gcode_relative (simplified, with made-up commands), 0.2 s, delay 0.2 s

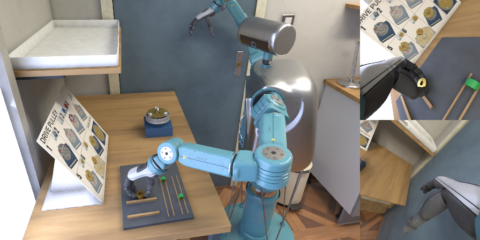R 418 -366 383, 0 0 -100, 100 0 0, 96, tips 15 -12 123, 21 106 124, 4 106 125. L 475 501 30, 1 0 -100, -99 -12 -1, 23, tips 15 -28 124, 24 -66 125, 6 -67 125. Base. Camera 215 1153 694, 17 -86 -48, -98 -21 2

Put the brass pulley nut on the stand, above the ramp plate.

T2 G91 G1 X5.0 Y-29.9 Z21.7 A-0.2 B0.2 C1.3 S8.8
